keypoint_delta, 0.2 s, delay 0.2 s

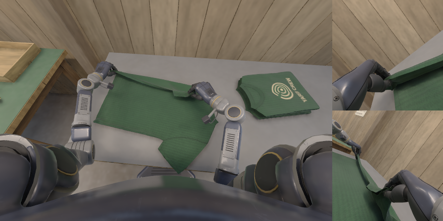R 127 518 376, -36 79 49, -41 -61 68, 0, tips 16 43 125, 22 52 126, 3 50 127, -12 47 122, -28 49 109. L -318 568 575, 13 80 58, -18 59 -78, 0, tips 16 -43 124, 22 -53 126, 6 -49 127, -12 -47 122, -28 -48 109. Base. Head 0 62. Camera 628, 0 88 47, 100 0 0

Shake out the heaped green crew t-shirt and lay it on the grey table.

R493535472501499501500499500t505538478i497478489m502486492r500501500l500501500 L497514490501499501501499501t504463479i497524489m499513493 B500500500 E500500
